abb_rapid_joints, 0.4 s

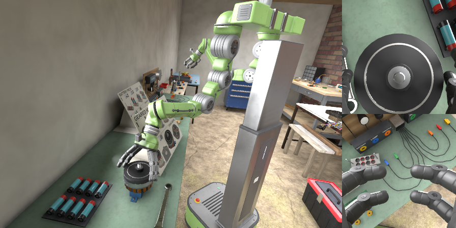R joints -11 11 61 65 138 122 -132, 665 -80 399, 61 11 -78, 19 -98 1, 27, tips 18 -21 131, 18 21 130, -18 21 131, -18 -22 131. L joints 97 -3 36 67 145 81 -92, -36 742 103, -26 50 -83, 89 46 0, 126, tips 19 75 147, 18 -74 147, -18 -74 147, -18 74 147. Torso joints 815. Base. Camera -547 990 564, 74 -57 -36, -58 -81 8
T_ROB_R: MoveAbsJ [-11.4,11.2,60.5,65.3,137.6,121.8,-132.0], vmax, fine, tool0;
T_ROB_R: g_MoveTo 26.6;
T_ROB_R: Set_thumb [18.4,-21.5,130.7];
T_ROB_R: Set_index [18.4,21.2,130.3];
T_ROB_R: Set_middle [-18.4,21.5,130.5];
T_ROB_R: Set_ring [-18.4,-21.7,130.9];
T_ROB_L: MoveAbsJ [97.2,-2.6,35.9,67.1,144.9,80.9,-91.9], vmax, fine, tool0;
T_ROB_L: g_MoveTo 126.1;
T_ROB_L: Set_thumb [18.7,74.6,146.6];
T_ROB_L: Set_index [18.4,-74.2,146.5];
T_ROB_L: Set_middle [-18.4,-74.3,146.5];
T_ROB_L: Set_ring [-18.4,73.6,147.0];
Set_torso [815.0];
Set_base [0.0,0.0,0.0];

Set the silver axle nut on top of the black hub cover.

T_ROB_R: g_MoveTo 26.7;
T_ROB_R: Set_index [18.4,21.3,130.2];
T_ROB_R: Set_middle [-18.4,21.0,130.0];
T_ROB_R: Set_ring [-18.4,-21.4,131.1];
T_ROB_L: MoveAbsJ [97.3,-3.3,38.1,68.4,143.9,84.3,-93.8], vmax, fine, tool0;
T_ROB_L: Set_thumb [18.7,74.5,146.7];
T_ROB_L: Set_index [18.4,-73.8,146.5];
T_ROB_L: Set_middle [-18.4,-74.3,147.2];
T_ROB_L: Set_ring [-18.4,74.4,147.1];
Set_base [-0.2,-0.1,0.0];
